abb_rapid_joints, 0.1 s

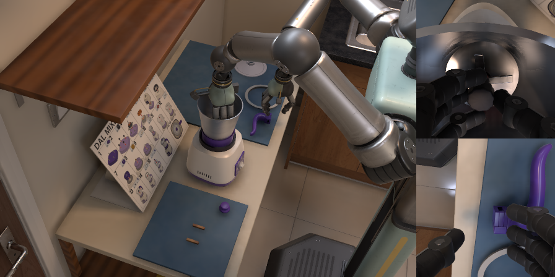R joints 105 48 -124 128 -67 -6 154, 397 -236 92, 0 -1 -100, 98 20 0, 41, tips 0 -30 145, 23 29 147, 0 29 147, -23 29 146. L joints 133 1 -140 95 -37 39 -54, 547 34 245, 0 0 -100, 55 -84 0, 20, tips 0 15 144, 23 -8 144, 0 -23 148, -23 -6 144. Torso joints 814. Base. Camera 289 1053 1291, 18 -65 -74, -95 -32 5
T_ROB_R: MoveAbsJ [105.4,48.2,-123.7,128.1,-66.7,-5.5,154.4], vmax, fine, tool0;
T_ROB_R: g_MoveTo 41.5;
T_ROB_R: Set_thumb [0.0,-30.4,144.9];
T_ROB_R: Set_index [23.0,29.0,146.6];
T_ROB_R: Set_middle [0.0,28.8,146.8];
T_ROB_R: Set_ring [-23.0,28.8,146.4];
T_ROB_L: MoveAbsJ [133.4,0.8,-140.1,95.1,-37.4,39.5,-53.5], vmax, fine, tool0;
T_ROB_L: g_MoveTo 20.5;
T_ROB_L: Set_thumb [0.0,15.4,144.3];
T_ROB_L: Set_index [23.0,-8.4,144.1];
T_ROB_L: Set_middle [0.0,-22.8,147.6];
T_ROB_L: Set_ring [-23.0,-6.3,143.9];
Set_torso [814.4];
Set_base [0.0,0.0,0.0];

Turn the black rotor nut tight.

T_ROB_R: MoveAbsJ [105.4,48.1,-123.7,128.1,-66.8,-5.4,154.4], vmax, fine, tool0;
T_ROB_R: g_MoveTo 41.6;
T_ROB_R: Set_thumb [0.0,-31.0,144.9];
T_ROB_R: Set_index [23.0,29.1,146.5];
T_ROB_R: Set_middle [0.0,28.9,146.8];
T_ROB_R: Set_ring [-23.0,28.9,146.3];
T_ROB_L: MoveAbsJ [133.4,0.5,-141.0,95.4,-36.2,39.2,-57.4], vmax, fine, tool0;
T_ROB_L: g_MoveTo 5.7;
T_ROB_L: Set_thumb [0.0,5.1,140.3];
T_ROB_L: Set_index [23.0,-8.5,144.2];
T_ROB_L: Set_middle [0.0,-4.0,142.4];
T_ROB_L: Set_ring [-23.0,-6.3,144.0];
Set_base [-0.1,-0.1,0.0];
